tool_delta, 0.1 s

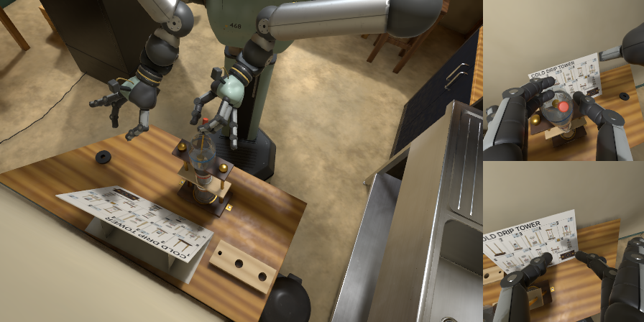R -259 638 412, -48 69 -54, -76 -3 65, 36, tips 0 -27 145, 23 99 132, 0 26 146, -23 103 129. L -51 601 412, -59 45 -67, -67 18 72, 29, tips 0 24 145, 23 -22 147, 0 -22 147, -23 -103 129. Base. Camera 1039, 8 89 46, 100 -9 0

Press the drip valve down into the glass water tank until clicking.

R500500500500500500501t500500500i500504496m500500500r500499501 L498500492500509510501t500500500i500500500m500500500r500500500
